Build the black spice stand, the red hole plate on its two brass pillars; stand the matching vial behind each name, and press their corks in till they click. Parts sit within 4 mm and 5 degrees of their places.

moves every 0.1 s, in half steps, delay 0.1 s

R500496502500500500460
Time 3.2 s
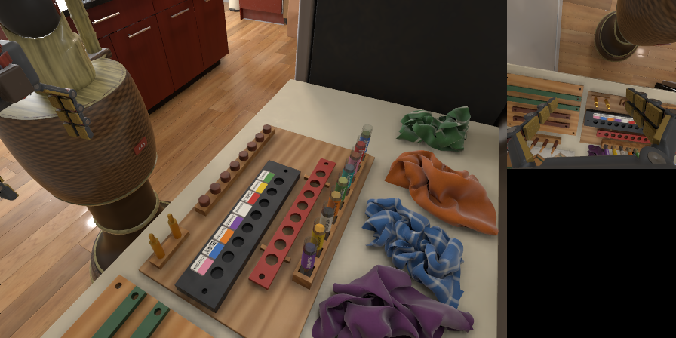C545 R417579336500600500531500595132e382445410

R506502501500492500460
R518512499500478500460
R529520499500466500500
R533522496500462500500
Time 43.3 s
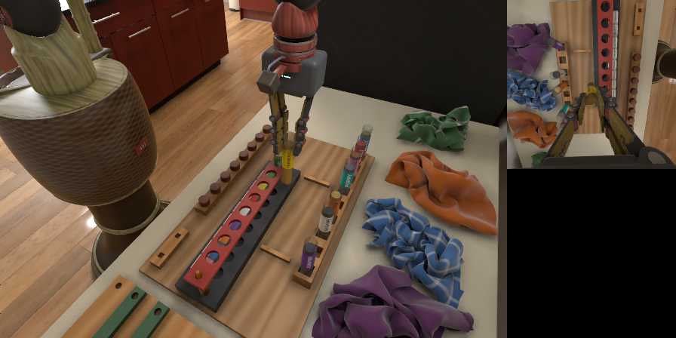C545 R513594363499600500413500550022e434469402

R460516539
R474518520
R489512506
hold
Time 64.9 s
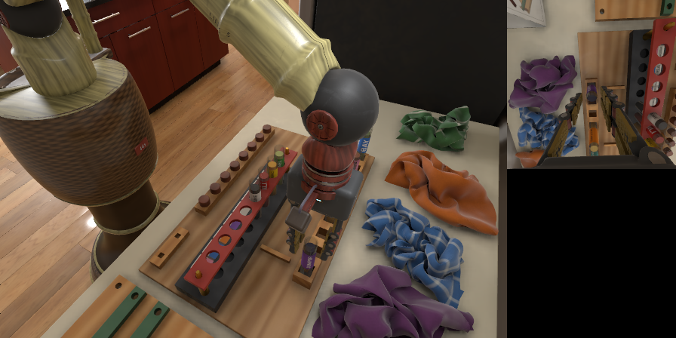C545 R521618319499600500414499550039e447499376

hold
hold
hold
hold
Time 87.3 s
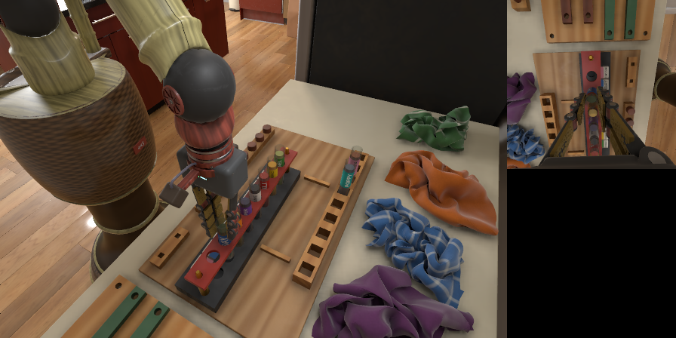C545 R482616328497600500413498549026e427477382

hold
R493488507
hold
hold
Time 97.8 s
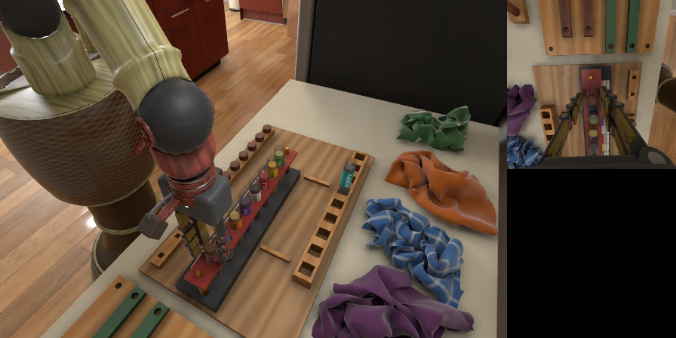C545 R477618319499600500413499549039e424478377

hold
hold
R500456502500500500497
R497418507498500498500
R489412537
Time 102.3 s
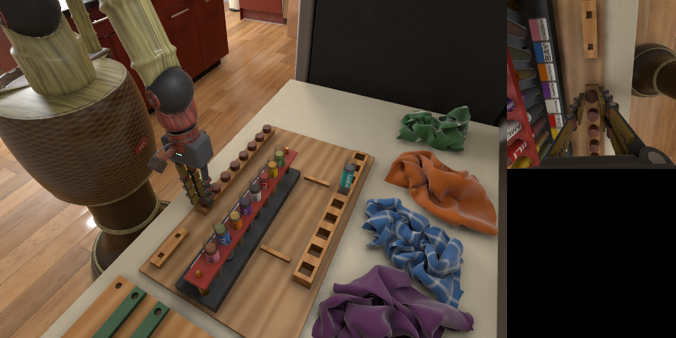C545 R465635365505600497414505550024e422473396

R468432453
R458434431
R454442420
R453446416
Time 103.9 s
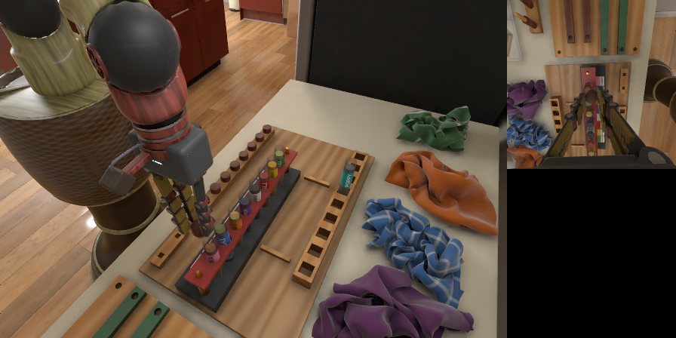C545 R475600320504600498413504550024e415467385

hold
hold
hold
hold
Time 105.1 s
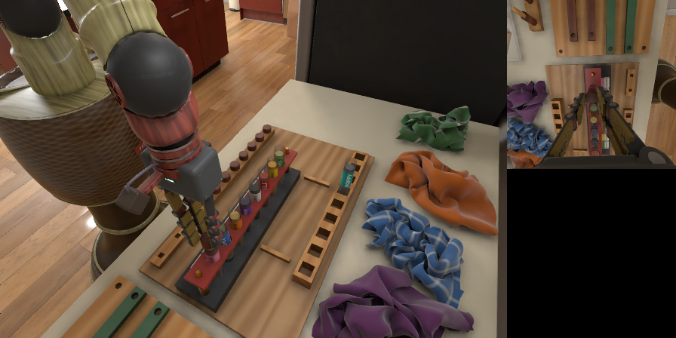C545 R477606319505600497413506550024e418471382

R495522507500500500500
Re515508486
hold
hold
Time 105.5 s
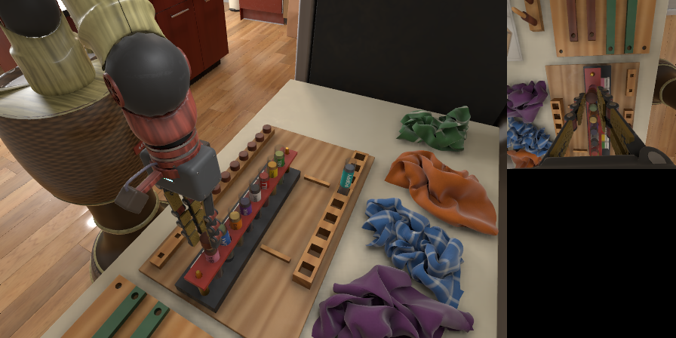C545 R477606319506600496413507550024e418471382

R495520505
R495514505
R497506504
R498500502500500500511
hold
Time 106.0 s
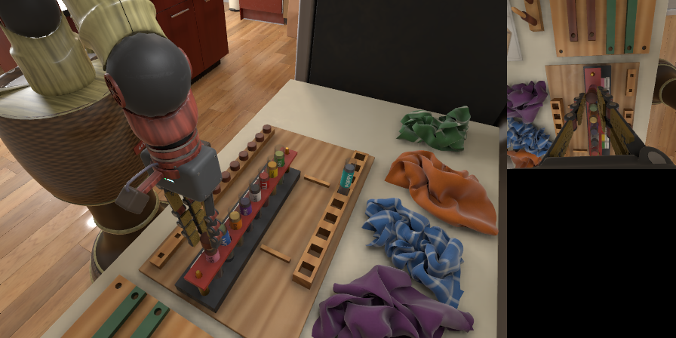C545 R477606319505600497413506550024e418470382

R497500504500500500500
hold
hold
hold
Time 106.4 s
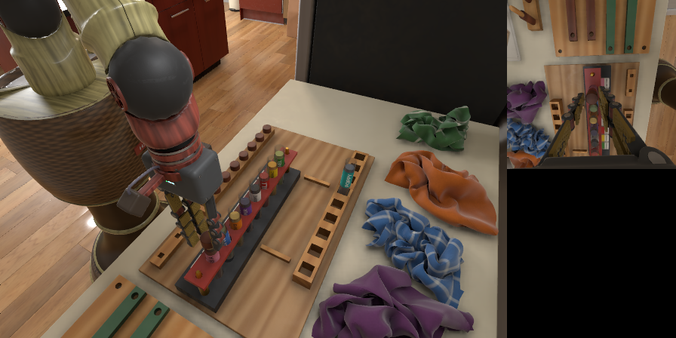C545 R477607319505600497413506550035e418471382

hold
hold
hold
hold
hold
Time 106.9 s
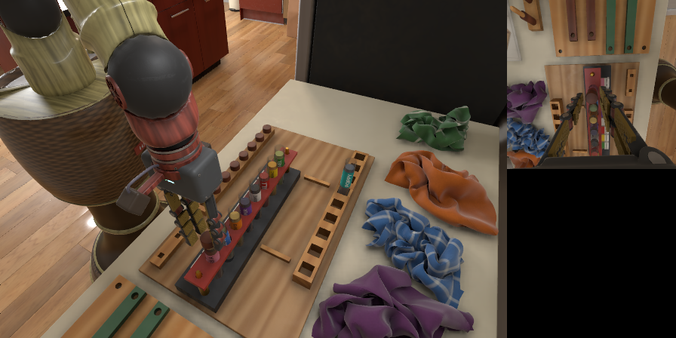C545 R477607319505600497413506550035e418470382

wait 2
R497482504
R498468510
R494458544
R489464583
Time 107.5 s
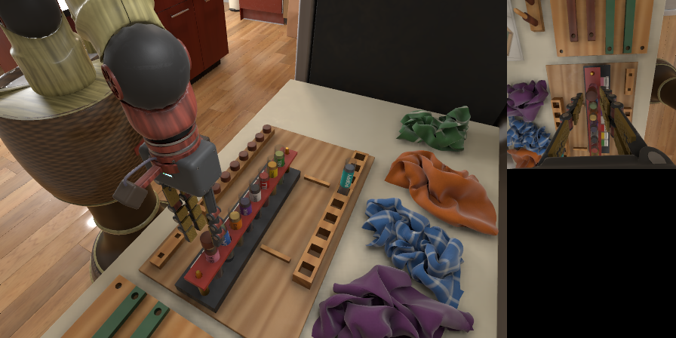C545 R477604319505600497413506550035e417469383

R485472611
R484484621
R484494621
R484502621
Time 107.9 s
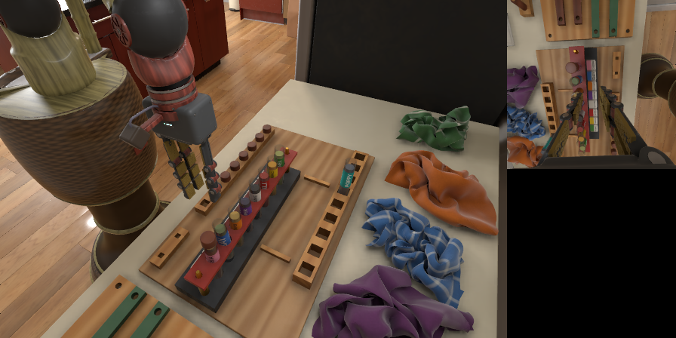C545 R474599341505600496413507550035e412460396

R484506621
R484512621
R483526615
R486546599
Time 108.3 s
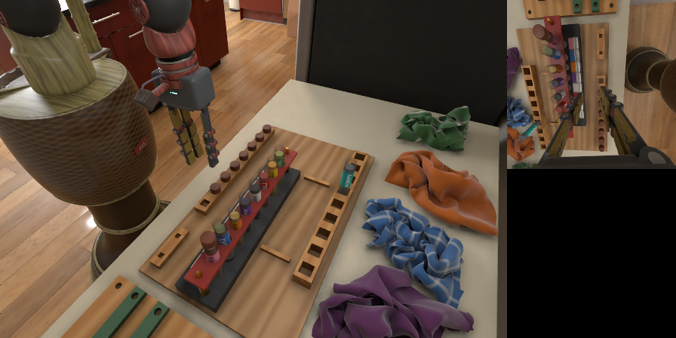C545 R471600362505600496413507550035e408455408

R493576562502502498500
R500600522
R502608500
R501596494
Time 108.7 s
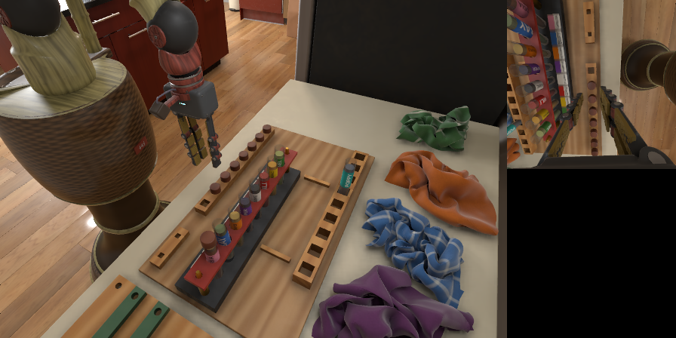C545 R470617376505600496414506550035e414459409

R501568496
R498542500
R498518500
hold
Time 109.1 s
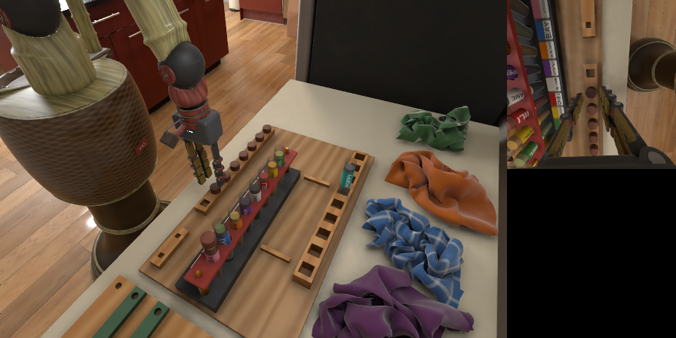C545 R470630376505600497414506550035e423468404

hold
R500498500
hold
hold
hold
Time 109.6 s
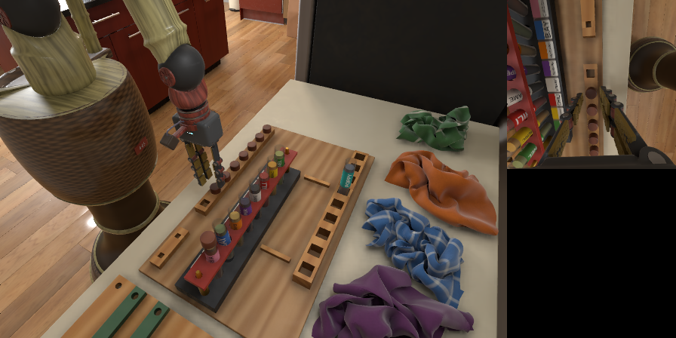C545 R470631375506600497414507550035e423469403

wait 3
R498498500
hold
hold
R498496500
hold
R498506500
R500524498
R500530498500500502480
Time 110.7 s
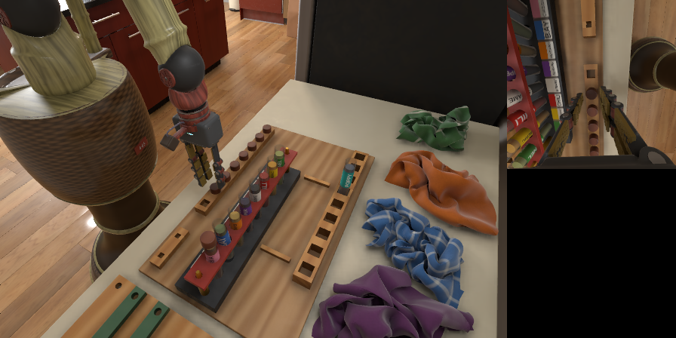C545 R470632375506600497414507550035e423469403

R500518498
R500504500
hold
hold
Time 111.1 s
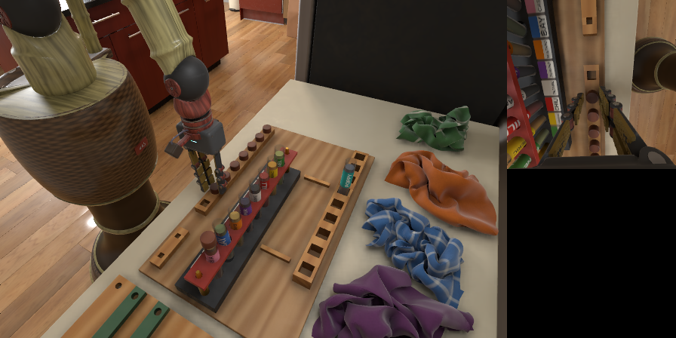C545 R471636375505600497414506550030e426472401

R498496500
hold
hold
hold
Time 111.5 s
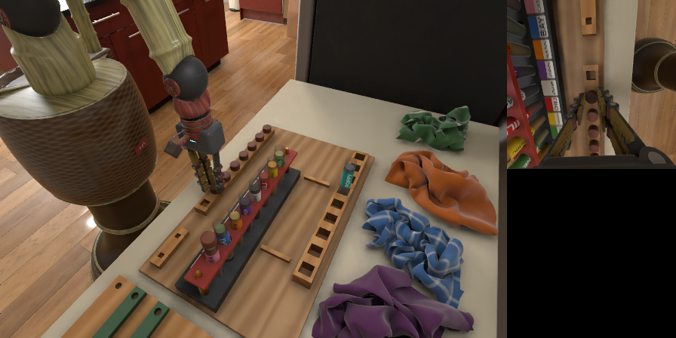C545 R470636375505600497414506550025e426472401

R498478502
R494456497
R482436474
R467430449
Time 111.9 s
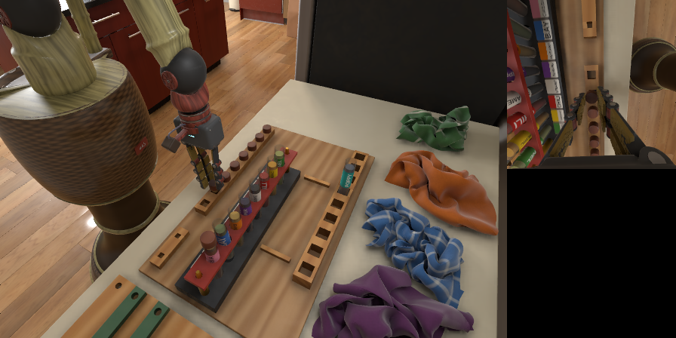C545 R470632375505600496414506550024e424470403

R457434427
R451444416
R449448411
R449448413
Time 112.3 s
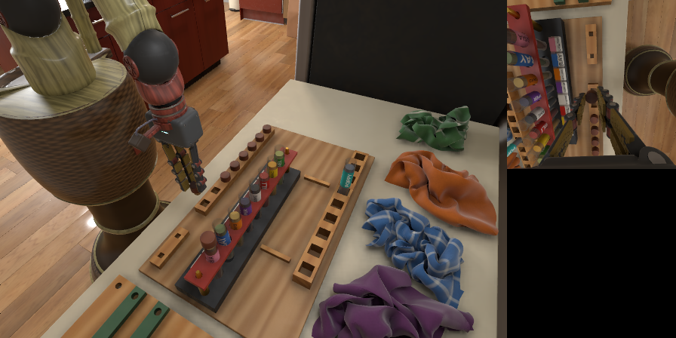C545 R462619360506600497414506550024e413463400

R452438420
R463430428498498502500
R505426442
R550430450
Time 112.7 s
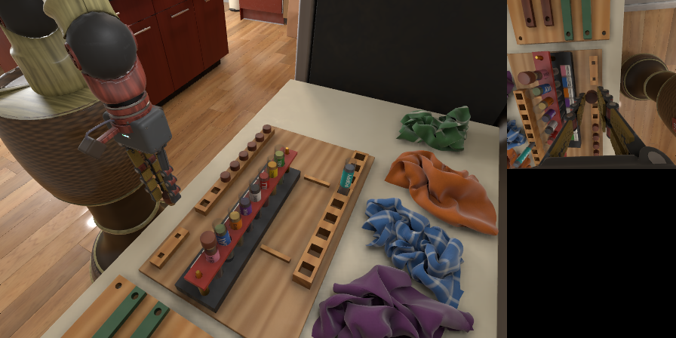C545 R454606344506600497413507550024e404458398

R586450451
R599472447
R597494449
R582502454
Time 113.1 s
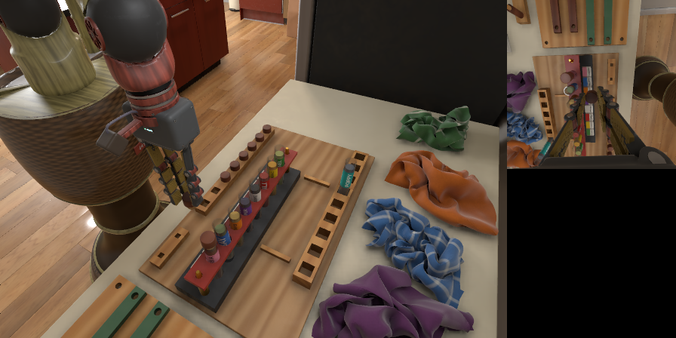C545 R471598334504600497413505550024e410460394

R555510469
R532510482
R511508496
R502506502
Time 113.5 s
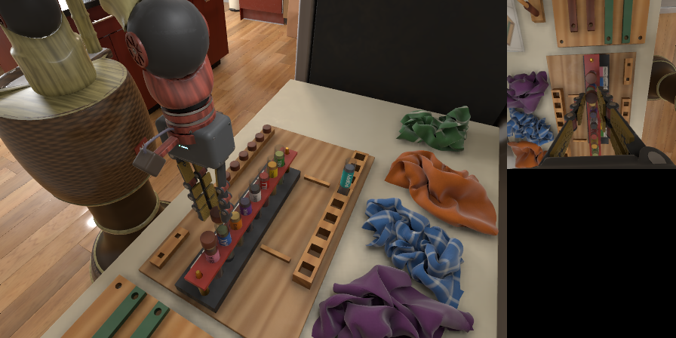C545 R481600327505600497413506550024e418466388

hold
hold
hold
hold
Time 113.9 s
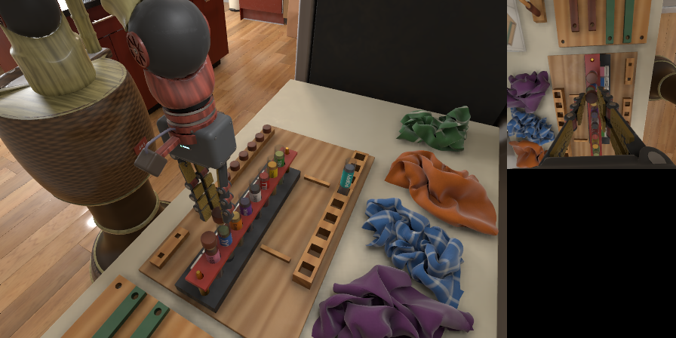C545 R482600327505600496413506549024e418466388

hold
R495492505
R494480511
R489470539
R480470574
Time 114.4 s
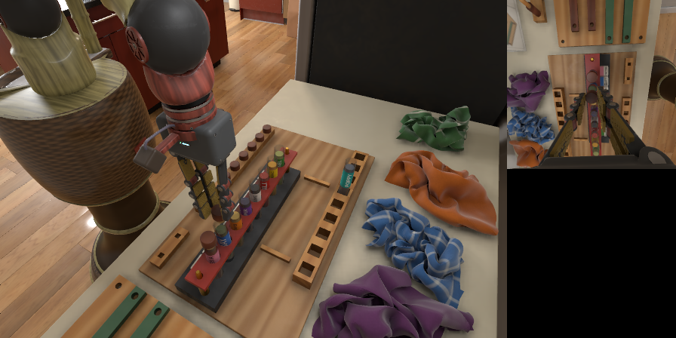C545 R482598328505600496413506550024e418466389

R473480601500500500500
R472490609
R474500607
R475508603
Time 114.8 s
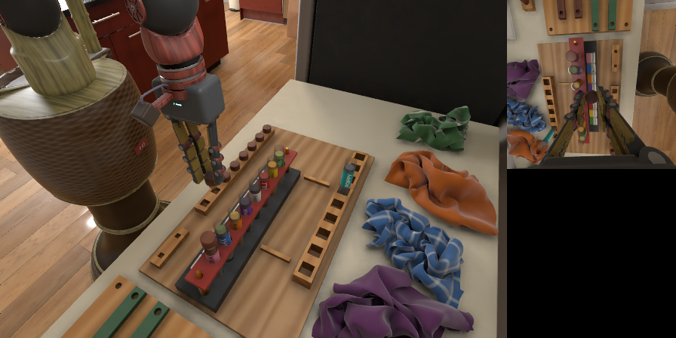C545 R477595347505600495413507550024e412458400

R475516603
R475524601
R477542591
R480562574
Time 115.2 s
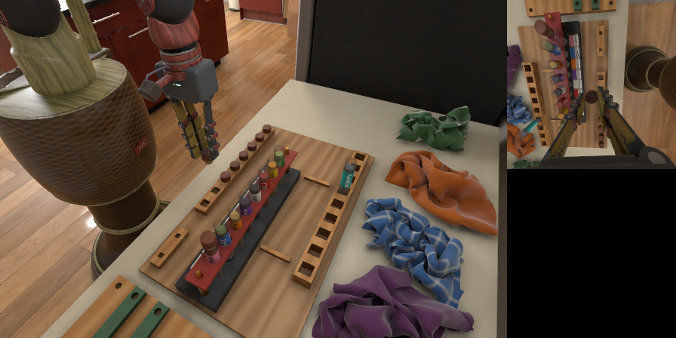C545 R472599367505600496413506550024e408454410

R488588543
R497604514
R500606498502502498500
R499594496
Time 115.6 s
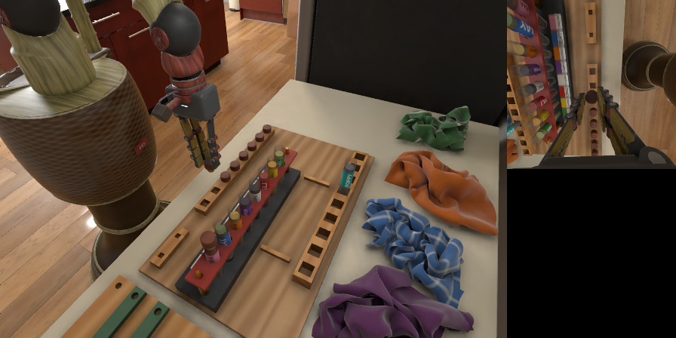C545 R470618375504600497413505550024e415460409

R496566497
R498542500
R498518502
hold
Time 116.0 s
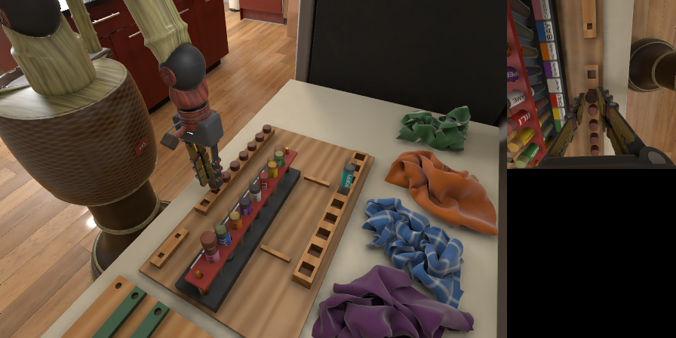C545 R470631375505600497414506550024e423469403

hold
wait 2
R500498500
hold
R500500500
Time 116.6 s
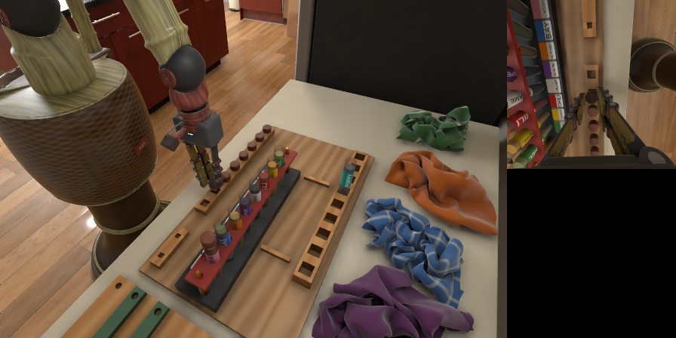C545 R470631375505600497414506550024e423469403

R498504500
R498508500
R498510500
R500508500
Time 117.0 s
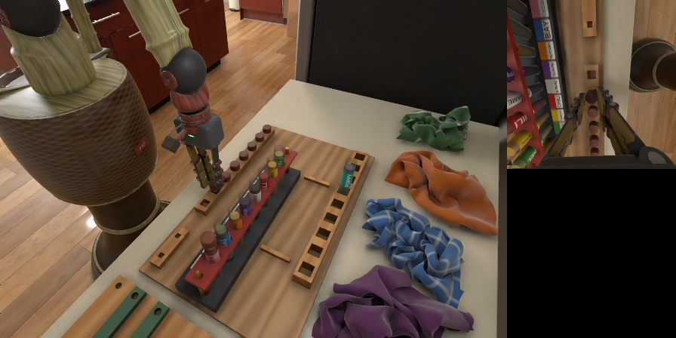C545 R470632375505600497414506550024e424470402

R498508500
R498506500
R498508502
R498506502
